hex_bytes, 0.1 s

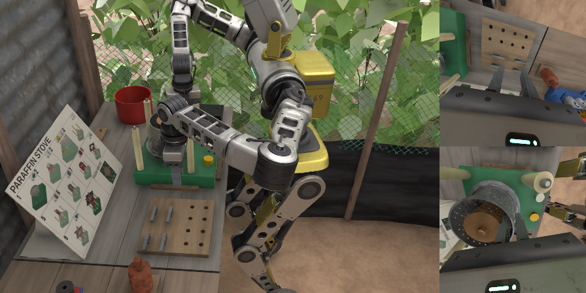R -117 763 1156, 0 100 0, 97 0 22, 13. L -109 721 818, 0 100 0, -5 0 -100, 34. Base. Camera 947, 0 60 80, 100 0 0

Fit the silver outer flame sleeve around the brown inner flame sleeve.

8008007C7800800800E1F800800800800800800B04800800800
